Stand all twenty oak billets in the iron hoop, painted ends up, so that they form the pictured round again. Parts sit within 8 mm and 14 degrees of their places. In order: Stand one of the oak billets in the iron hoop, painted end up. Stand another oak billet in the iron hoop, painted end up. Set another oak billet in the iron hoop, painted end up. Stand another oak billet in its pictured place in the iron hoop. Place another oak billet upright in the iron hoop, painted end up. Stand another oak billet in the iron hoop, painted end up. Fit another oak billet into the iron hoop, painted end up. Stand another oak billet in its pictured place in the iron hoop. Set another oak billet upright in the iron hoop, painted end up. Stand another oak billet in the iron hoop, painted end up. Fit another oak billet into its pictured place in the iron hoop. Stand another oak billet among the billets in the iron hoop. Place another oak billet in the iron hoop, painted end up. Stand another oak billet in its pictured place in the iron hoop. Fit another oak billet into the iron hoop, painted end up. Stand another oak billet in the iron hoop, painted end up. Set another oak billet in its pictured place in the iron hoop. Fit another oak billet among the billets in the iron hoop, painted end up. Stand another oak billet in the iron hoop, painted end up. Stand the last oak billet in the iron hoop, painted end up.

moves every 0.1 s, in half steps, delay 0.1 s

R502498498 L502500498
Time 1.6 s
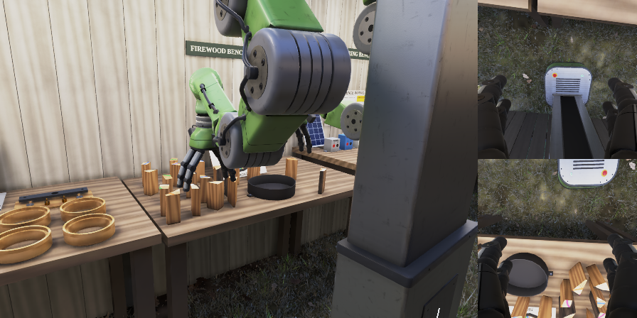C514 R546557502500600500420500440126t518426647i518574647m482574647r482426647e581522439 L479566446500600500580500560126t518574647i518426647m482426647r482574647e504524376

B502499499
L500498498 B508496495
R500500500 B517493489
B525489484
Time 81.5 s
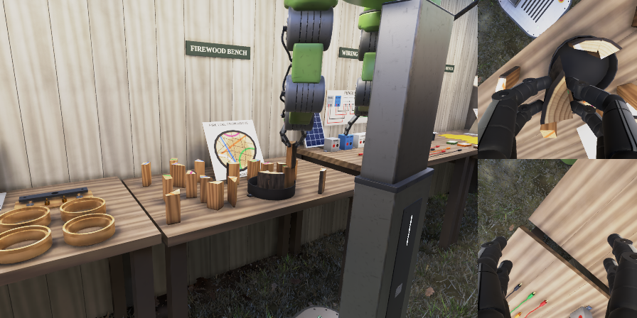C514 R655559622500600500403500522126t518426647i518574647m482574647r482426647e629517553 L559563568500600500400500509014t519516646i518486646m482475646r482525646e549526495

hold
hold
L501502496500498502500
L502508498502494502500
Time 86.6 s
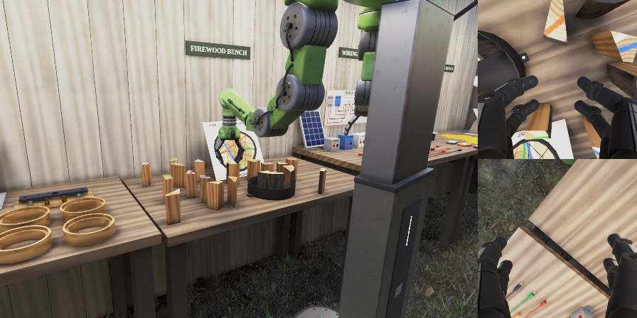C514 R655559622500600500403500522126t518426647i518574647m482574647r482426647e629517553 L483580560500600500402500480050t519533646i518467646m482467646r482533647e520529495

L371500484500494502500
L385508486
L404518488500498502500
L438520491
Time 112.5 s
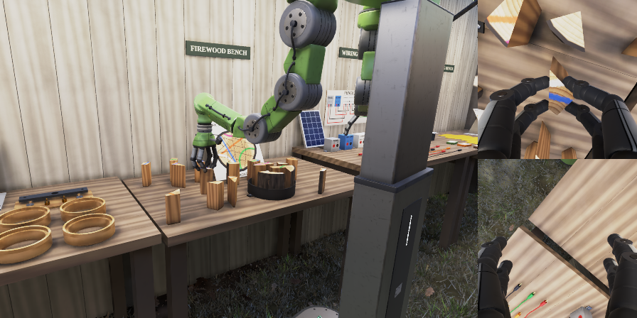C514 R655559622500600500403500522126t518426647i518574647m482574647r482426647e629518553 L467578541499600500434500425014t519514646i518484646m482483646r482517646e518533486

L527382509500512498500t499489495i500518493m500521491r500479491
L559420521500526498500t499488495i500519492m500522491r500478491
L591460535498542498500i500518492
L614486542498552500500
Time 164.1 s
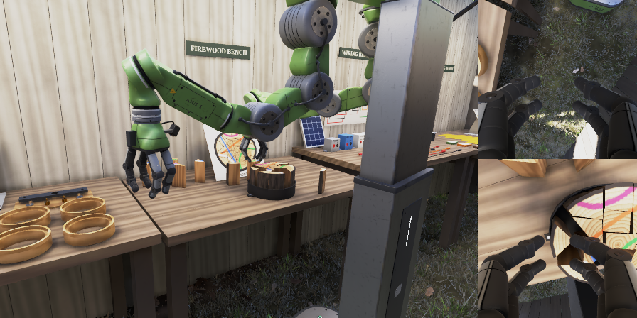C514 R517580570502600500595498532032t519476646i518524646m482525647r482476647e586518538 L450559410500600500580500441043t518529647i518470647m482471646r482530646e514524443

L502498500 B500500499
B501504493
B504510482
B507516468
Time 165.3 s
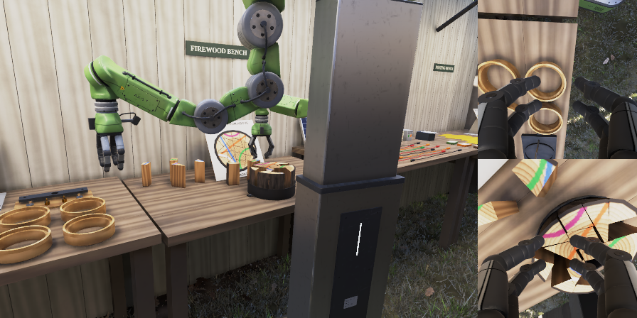C514 R529580588502600499600498491032t519476646i518524646m482525647r482476647e580518531 L403559468500600500550500413043t518529647i518470647m482471646r482530646e475524473

B515533436
B512529444
B510524453
B508518465
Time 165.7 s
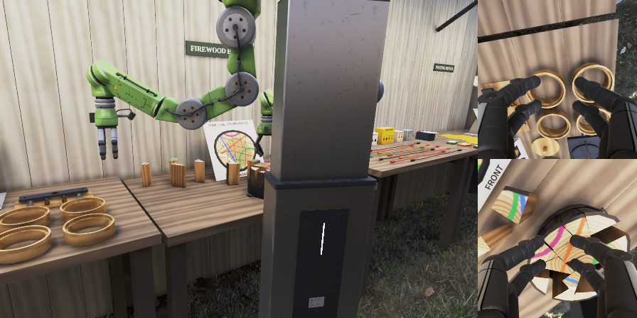C514 R535580594502600499597498474032t519476646i518524646m482525647r482476647e576518529 L390560498500600500534500406043t518529647i518470647m482471646r482530646e463524490

B505511478
B502505490
hold
hold
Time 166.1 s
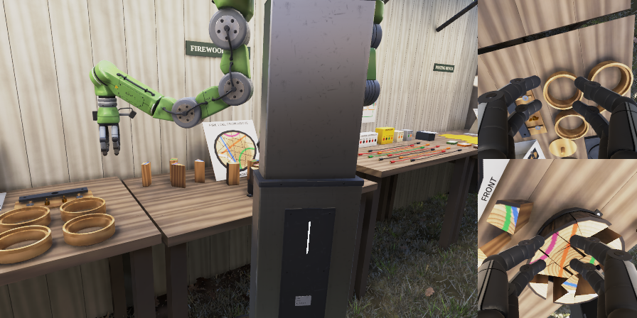C514 R538580595501600499595498470032t519476646i518524646m482525647r482476647e575518528 L389559505500600500530500405043t518529647i518470647m482471646r482530646e461524494

R502498498
hold
hold
hold
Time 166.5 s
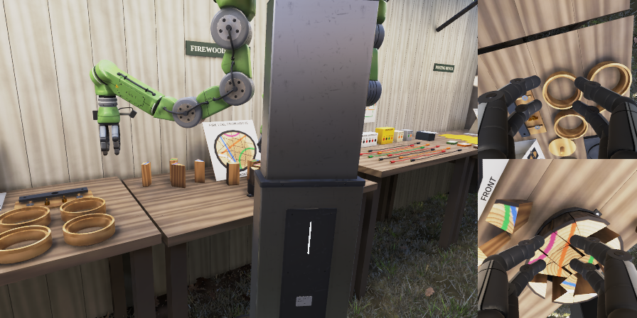C514 R537580595502600499595498470032t519476646i518524646m482525647r482476647e575518529 L389559505500600500530500405043t518529647i518470647m482471646r482530646e460524494

hold
hold
R500498498500504500500t500497500i500502500m500502500r500498500
R490498499500508500500
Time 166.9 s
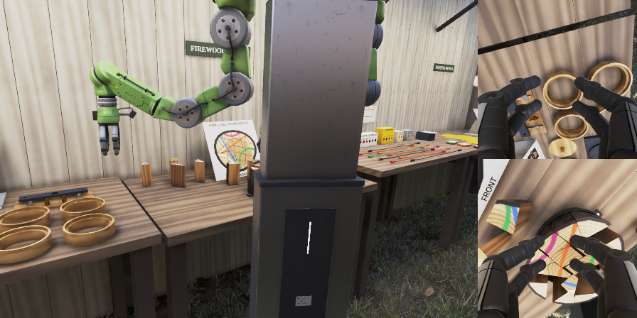C514 R537580595502600499595498469033t519476646i518524646m482525647r482475647e575518529 L389559505500600500530500405043t518529647i518470647m482471646r482530646e460524494

R470498500500518500500t500498500
R452498502500532502500
R434498502502544502500
R424498503502552502500
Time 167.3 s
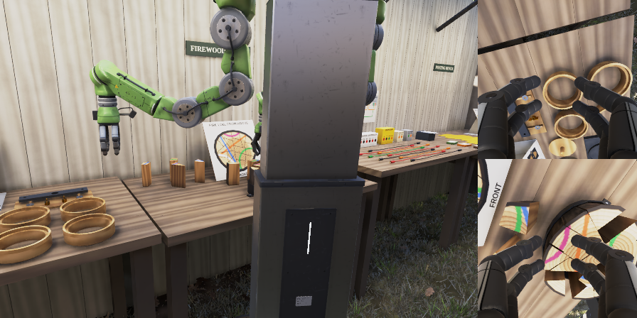C514 R527580596501600499586498448037t519474646i518526646m482527647r482474647e569518532 L389559505500600500530500405043t518529647i518470647m482471646r482530646e460524494

R420498504502558502500
R420498504502558502500
R422498502502558502500
R424500501502558502500
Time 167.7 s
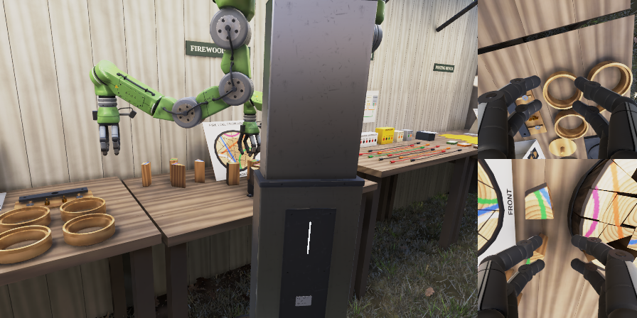C514 R509580597501600499556499417037t519474646i518526646m482527647r482474647e558516538 L389559505500600500530500405043t518529647i518470647m482471646r482530646e461524494

R432508502502552502500
R444518501500542502500
R466520500500526502500
R486516500502514502500
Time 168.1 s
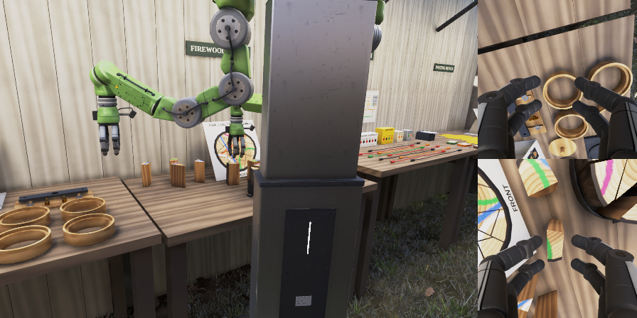C514 R496584597501600499527499404037t519474646i518526646m482527647r482474647e550513542 L389559505500600500530500405043t518529647i518470647m482471646r482530646e461524494

R498508498
R502502498
hold
hold
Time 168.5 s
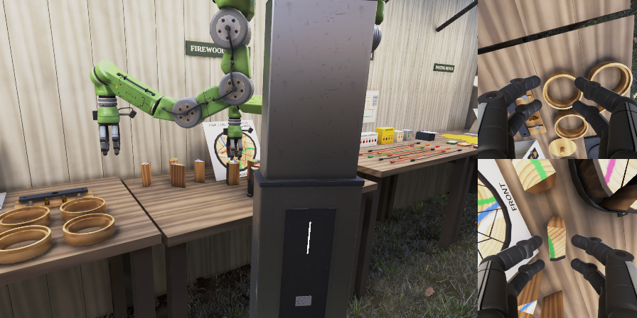C514 R495585598500600500525500403037t519474646i518526646m482527647r482474647e549513542 L389559505500600500530500405043t518529647i518470647m482471646r482530646e461524494

R502510498
R502522498
R502528498
R502528498
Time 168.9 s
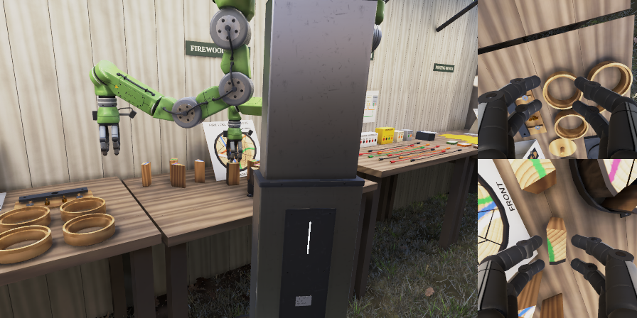C514 R495589598500600500525500403037t519474646i518526646m482527647r482474647e549514543 L389559505500600500530500405043t518529647i518470647m482471646r482530646e461524494

R502526498
R502518500t500502500i500498500m500497500r500503500
R502508498t500505500i500496500m500495500r500505500
Ri500496500m500495500r500505500
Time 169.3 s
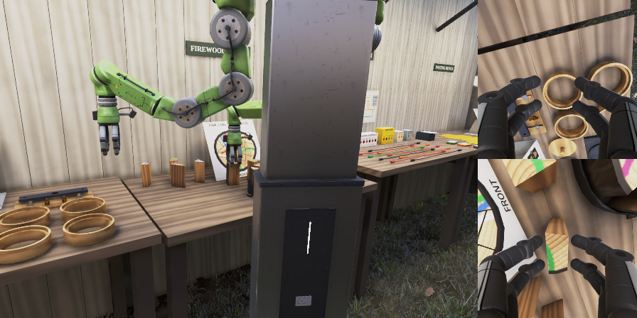C514 R495594598500600500525500403033t519476646i518525646m482524647r482476647e548515543 L389559505500600500530500405043t518529647i518470647m482471646r482530646e461524494

R502498498500500500500t500505500i500496500m500495500r500505500
Rt500505500i500496500m500495500r500505500
Rt500505500i500496500m500495500r500505500
Rt500502499i500497499m500496499r500504499
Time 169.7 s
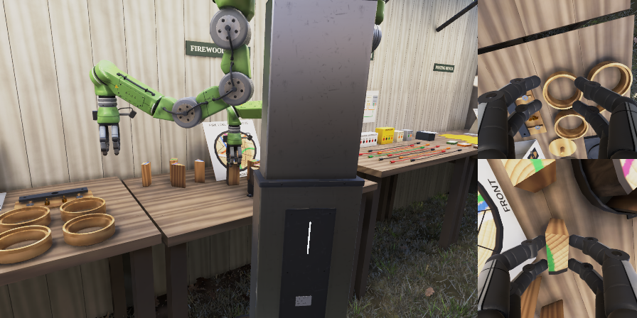C514 R495594598500600500525500403026t519480647i518522647m482521647r482480647e548515543 L389559505500600500530500405043t518529647i518470647m482471646r482530646e461524494

Rt500507497i500488496m500488496r500511496
Rt500513495i500480493m500480492r500519492
Rt500515494i500479491m500478490r500521490
Ri500480492m500479491r500521491
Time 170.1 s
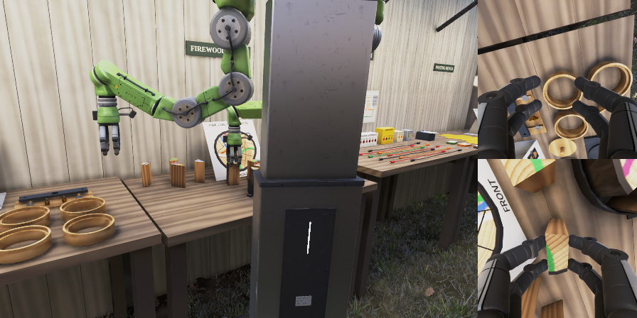C514 R495594597500600500525500403023t519481646i518520646m482519646r482481646e548515543 L389559505500600500530500405043t518529647i518470647m482471646r482530646e461524494

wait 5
R504496500
hold
hold
R502498498
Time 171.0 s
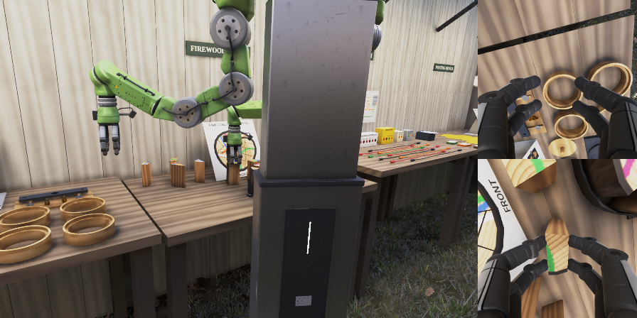C514 R495594598500600500525500403023t519481646i518520646m482519646r482481646e548515543 L389559505500600500530500405043t518529647i518470647m482471646r482530646e461524494

R502494498
R502482498
R502462498
R502426498
R504390498
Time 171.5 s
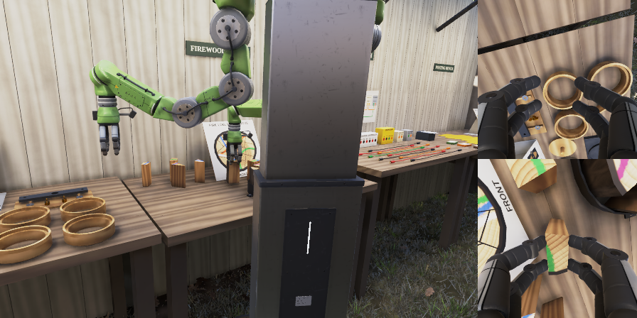C514 R495588598500600500525500403023t519481646i518520646m482519646r482481646e549514542 L389559505500600500530500405043t518529647i518470647m482471646r482530646e461524494

R506376497500504500500
R512382497498514500500
R524414495498532498500
R537450493498550498500
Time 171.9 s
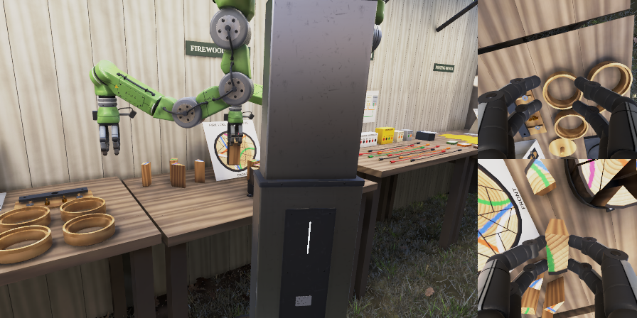C514 R496563597499600500517501402023t519481646i518520646m482519646r482481646e551508541 L389559505500600500530500405043t518529647i518470647m482471646r482530646e461524494

R551478492500566498500e529508488
R557492491500578500500e534518484
R561498490500582500500e534524484
R561500490498582498500e533524486
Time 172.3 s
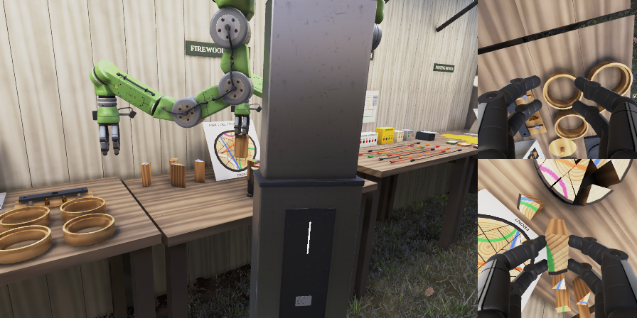C514 R507559596499600501466500406023t519481646i518520646m482519646r482481646e559512538 L389559505500600500530500405043t518529647i518470647m482471646r482530646e461524494

R561498490498584498500e531520486
R559498491498586498500e532520484
R559500491500586500500e530520484
R561500490500584500500
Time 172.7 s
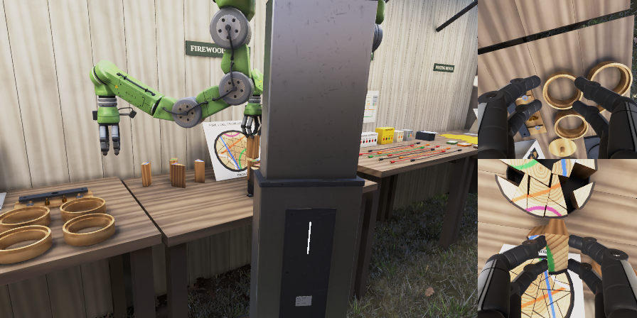C514 R520559594499600500416500445023t519481646i518520646m482519646r482481646e566517534 L389559505500600500530500405043t518529647i518470647m482471646r482530646e460524494

R561498490500584498500
R559500491498584498500e528508482
R559500491498586500500e530498480 Le500502500
R559498491500586500500
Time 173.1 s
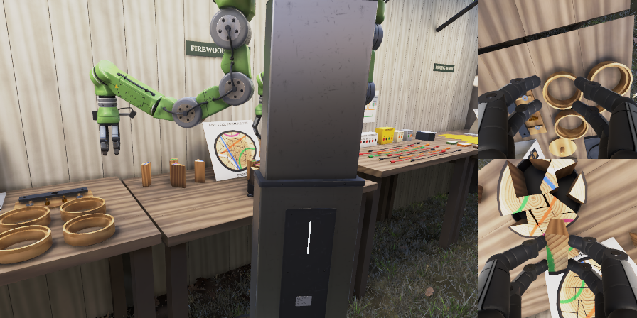C514 R533559593499600500400499507023t519481646i518520646m482519646r482481646e573519529 L389559505500600500530500405043t518529647i518470647m482471646r482530646e460524494

R559498491500586498500
R559498491500586498500
R559500491500588500500
R559500491500586500500
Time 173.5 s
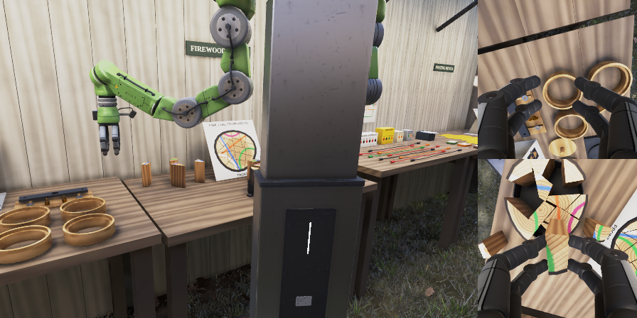C514 R546559591500600501426499567023t519481646i518520646m482519646r482481646e579523525 L389559505500600500530500405043t518529647i518470647m482471646r482530646e460524494

R553500491498576498500
R543502493498562498500
R528508495500540500500
R514514496500520500500
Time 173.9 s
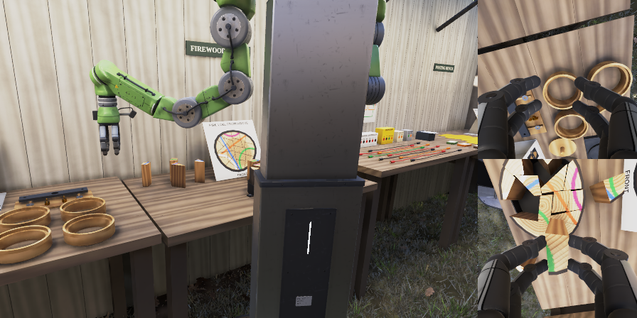C514 R556560589500600500470500595023t519481646i518520646m482519646r482481646e583526522 L389559505500600500530500405043t518529647i518470647m482471646r482530646e460524494

R506510497
hold
hold
hold
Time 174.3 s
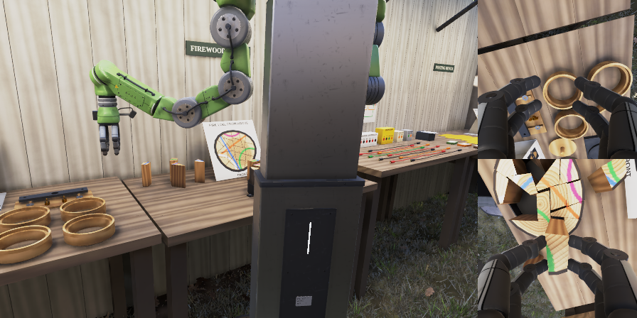C514 R557562589500600500475500597023t519481646i518520646m482519646r482481646e583527522 L389559505500600500530500405043t518529647i518470647m482471646r482530646e460524494

hold
hold
R502500498
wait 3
R502502500
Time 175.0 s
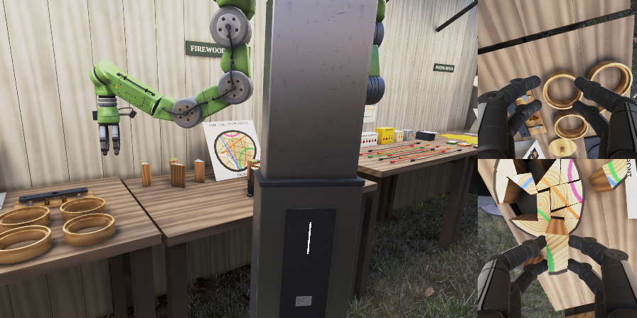C514 R557562589500600500475500597023t519481646i518520646m482519646r482481646e583527522 L389559505500600500530500405043t518529647i518470647m482471646r482530646e460524494

R502508500502500502500
R502514498e501510496
R502520498e501506496
R502526498e501506494
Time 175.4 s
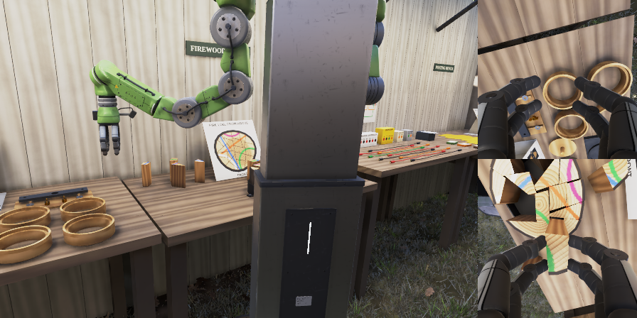C514 R557565589499600500475500597023t519481646i518520646m482519646r482481646e583529521 L389559505500600500530500405043t518529647i518470647m482471646r482530646e460524494

R502534498e501510494
R502542498
R502548498
R502548500
